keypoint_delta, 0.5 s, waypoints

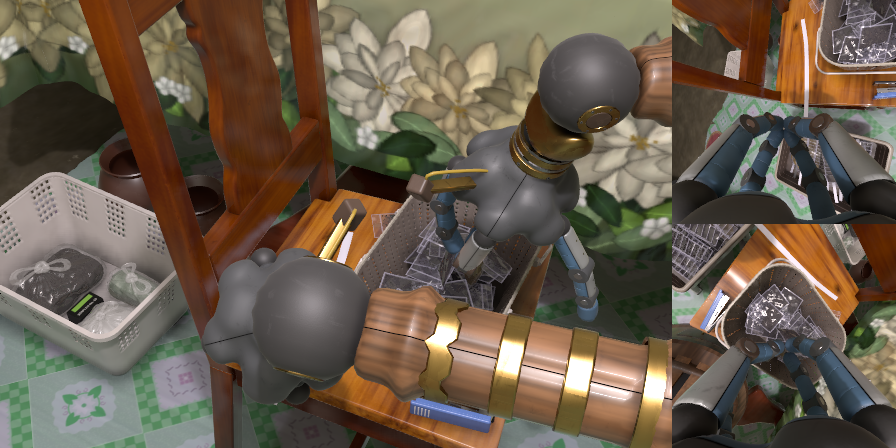R 141 662 665, -23 94 26, 49 -12 87, 6, tips 0 -13 179, 16 0 181, -1 13 179, -140 0 160. L -78 643 539, -20 76 61, 95 0 31, 4, tips 0 12 178, 12 0 179, 0 -12 179, -12 0 179. Camera 1263, -1 68 73, 100 1 0

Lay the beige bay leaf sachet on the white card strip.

R500500500502499504498501496t500501500i497500498m501499500r500500500 L514544511588450535599468545t500497499i496499498m500504498r504499498
